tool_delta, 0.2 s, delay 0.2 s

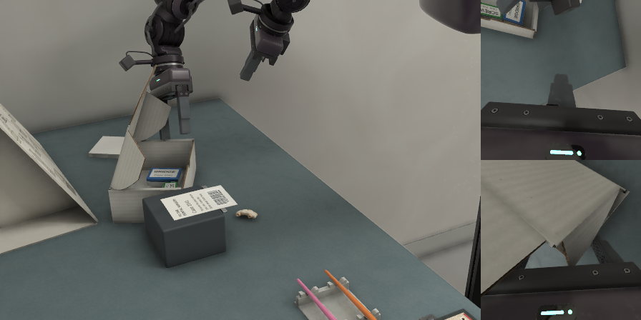R -152 511 1158, 8 88 -48, -52 44 73, 90. L 0 412 1216, -42 86 28, -2 -32 95, 0. Base. Camera 614, -1 45 89, 100 3 0

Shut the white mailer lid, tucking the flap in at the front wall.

R492504511500499501501 L481492520501538514500
